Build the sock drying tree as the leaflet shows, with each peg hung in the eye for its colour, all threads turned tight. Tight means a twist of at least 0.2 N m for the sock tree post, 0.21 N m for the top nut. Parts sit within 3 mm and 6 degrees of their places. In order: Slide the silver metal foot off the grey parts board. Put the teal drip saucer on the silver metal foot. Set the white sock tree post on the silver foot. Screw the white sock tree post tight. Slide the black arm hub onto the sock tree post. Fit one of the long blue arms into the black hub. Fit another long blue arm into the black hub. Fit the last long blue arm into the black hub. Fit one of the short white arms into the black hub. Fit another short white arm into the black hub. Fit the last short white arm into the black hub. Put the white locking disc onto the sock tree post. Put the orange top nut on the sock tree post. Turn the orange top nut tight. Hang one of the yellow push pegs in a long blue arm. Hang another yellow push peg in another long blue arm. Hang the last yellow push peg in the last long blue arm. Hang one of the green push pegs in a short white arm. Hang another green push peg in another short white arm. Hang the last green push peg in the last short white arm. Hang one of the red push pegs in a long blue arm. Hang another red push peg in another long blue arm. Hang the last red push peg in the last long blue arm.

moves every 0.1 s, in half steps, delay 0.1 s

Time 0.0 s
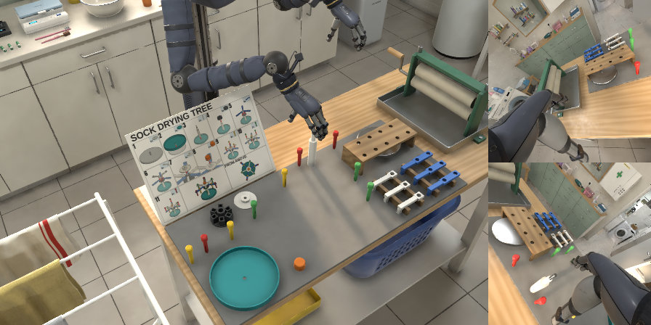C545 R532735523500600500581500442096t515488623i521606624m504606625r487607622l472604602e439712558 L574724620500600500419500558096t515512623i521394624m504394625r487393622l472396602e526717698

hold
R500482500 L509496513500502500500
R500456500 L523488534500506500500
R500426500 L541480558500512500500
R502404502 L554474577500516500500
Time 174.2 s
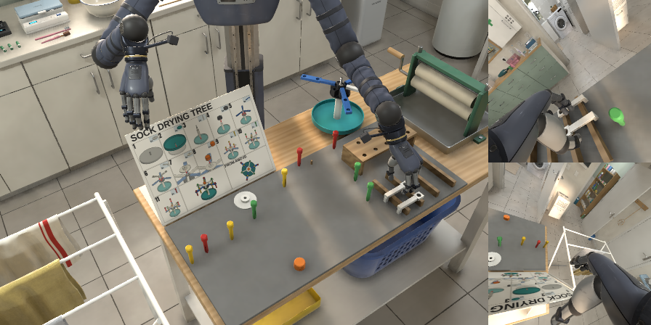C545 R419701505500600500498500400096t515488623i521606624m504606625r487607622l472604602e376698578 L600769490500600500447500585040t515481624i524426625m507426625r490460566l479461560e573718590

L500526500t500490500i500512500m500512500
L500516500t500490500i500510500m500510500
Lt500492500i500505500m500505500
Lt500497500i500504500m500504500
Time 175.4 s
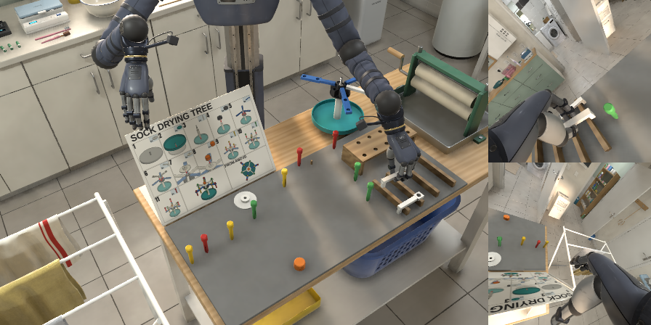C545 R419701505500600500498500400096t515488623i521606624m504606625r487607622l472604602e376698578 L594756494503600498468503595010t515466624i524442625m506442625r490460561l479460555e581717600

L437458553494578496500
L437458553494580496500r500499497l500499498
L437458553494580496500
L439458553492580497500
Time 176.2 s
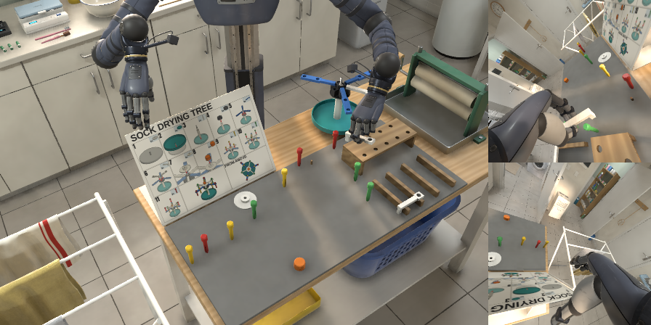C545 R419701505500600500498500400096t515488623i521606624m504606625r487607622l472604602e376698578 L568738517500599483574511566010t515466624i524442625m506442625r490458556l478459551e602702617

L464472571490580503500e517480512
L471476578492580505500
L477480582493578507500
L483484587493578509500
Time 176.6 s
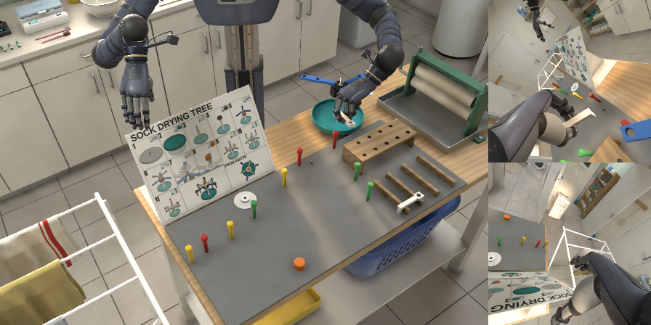C545 R419701505500600500498500400096t515488623i521606624m504606625r487607622l472604602e376698578 L561732533487597480598516514010t515466624i524442625m506442625r490457556l478459551e605698619

L488488591495580510500
L494492596495580510500
L498494598497580512500
L498496598499578512500e524458498
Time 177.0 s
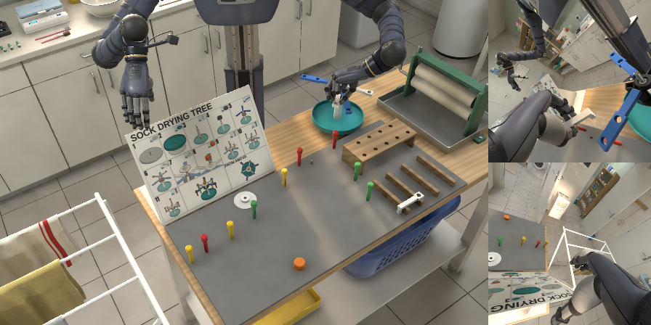C545 R419701505500600500498500400096t515488623i521606624m504606625r487607622l472604602e376698578 L558730553470595487588522457010t515466624i524442625m506442625r490457556l478459551e607695621

L498496592501574512500e539430489
L499498584503568510500e536430483
L499508558503546508500e517462485
L499518530502526504500e507484491
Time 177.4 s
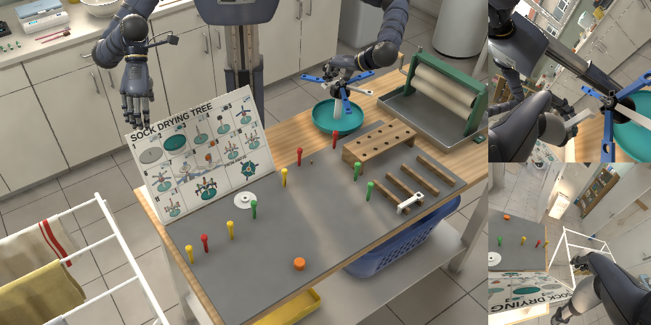C545 R419701505500600500498500400096t515488623i521606624m504606625r487607622l472604602e376698578 L557729573461592506553527420010t515466624i524442625m506442625r490457556l478459551e614683619

L499516512e503494492
R500500500
hold
hold
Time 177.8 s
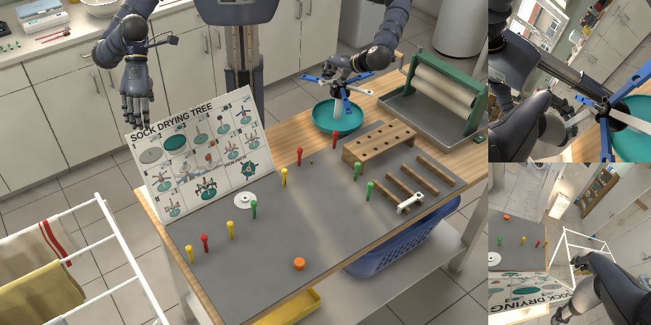C545 R419701505500600500498500400096t515488623i521606624m504606625r487607622l472604602e376699578 L557732575460591509547528417010t515466624i524442625m506442625r490457556l478459551e614682618

L502500500504498500500
L502500500506496501500
L502506500506498501500
L500510502
L500512500
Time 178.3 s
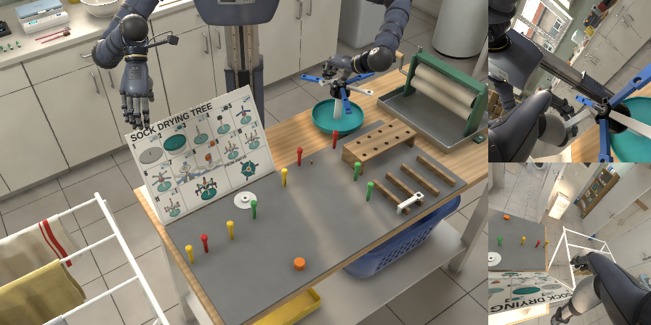C545 R419701505500600500498500400096t515488623i521606624m504606625r487607622l472604602e376699578 L557733575460591511548531418010t515466624i524442625m506442625r490457556l478459551e613683618

L500510500
L500506500
L500504500
L502504500
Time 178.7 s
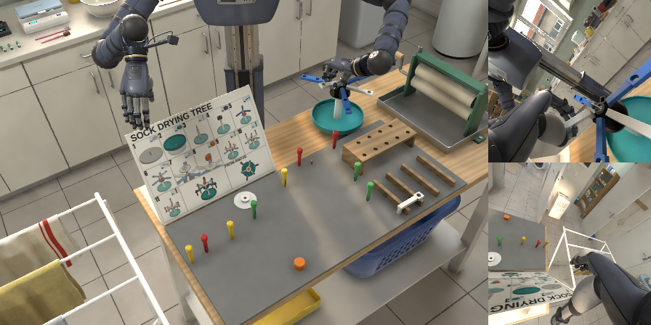C545 R419701505500600500498500400096t515488623i521606624m504606625r487607622l472604602e376699578 L557734575460591511548531418010t515466624i524442625m506442625r490457556l478459551e613684618

L504502500i498507498
hold
L502500500498500498500
L498502500497500492500
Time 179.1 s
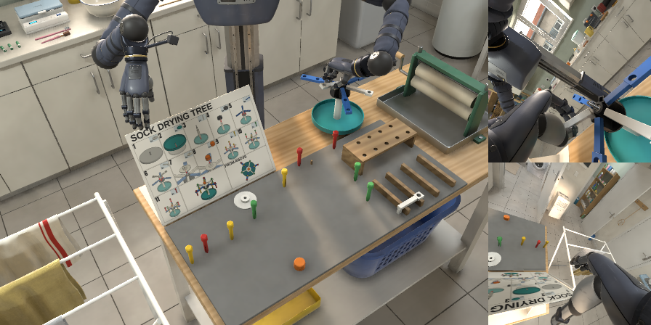C545 R419701505500600500498500400096t515488623i521606624m504606625r487607622l472604602e376699578 L558735575460591511548531418010t515467624i523442626m506442625r490457556l478459551e613684618

L494504501497500486500
L490508503496500478500
L486510503493500469500
L484512505491500465500
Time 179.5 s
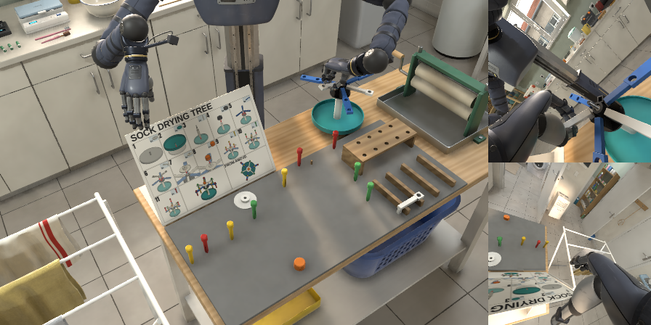C545 R419701505500600500498500400096t515488623i521606624m504606625r487607622l472604602e376699578 L556736576473596508552522417010t514467624i523442626m506442625r490457556l478459551e613684617

L484514505491500465500
L488514503493500469500
L490512501494500477500
L494508501497498488500
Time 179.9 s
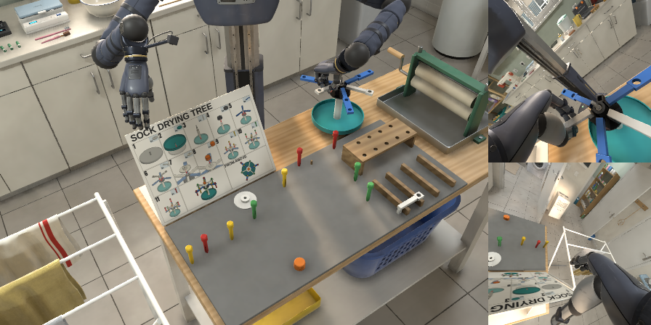C545 R419701505500600500498500400096t515488623i521606624m504606625r487607622l472604602e376699578 L554740576497600502555504416010t514467624i523442626m506442625r490457556l478459551e612687614

hold
L500500500500500500500
hold
hold
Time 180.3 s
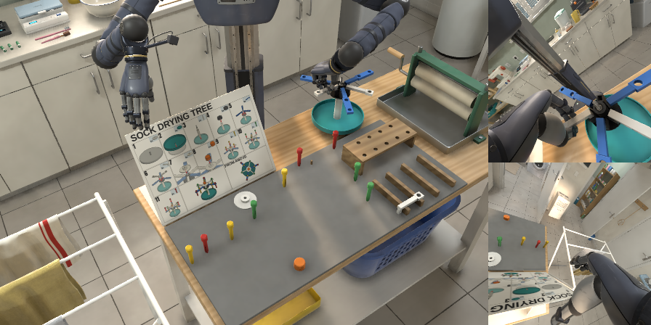C545 R419701505500600500498500400096t515488623i521606624m504606625r487607622l472604602e376699578 L554740576500600502555501417010t514467624i523442626m506442625r490457556l478459551e611687614

hold
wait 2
L500504502
L500508502500502498500
L498510500
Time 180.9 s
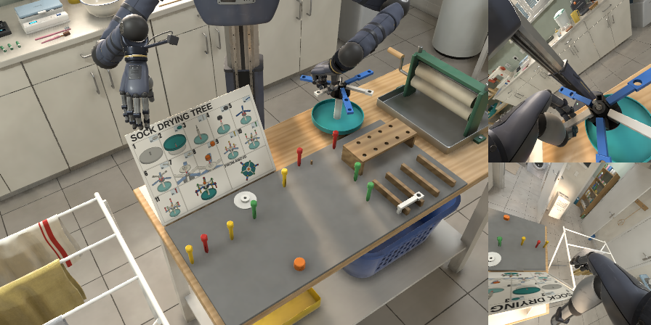C545 R419701505500600500498500400096t515488623i521606624m504606625r487607622l472604602e376699578 L554741576500600502555501416010t514467624i523442626m506442625r490457556l478459551e611688614

L500510498500498500500
L507508493500484500500
L513502485500466500500
L520500480500450500500
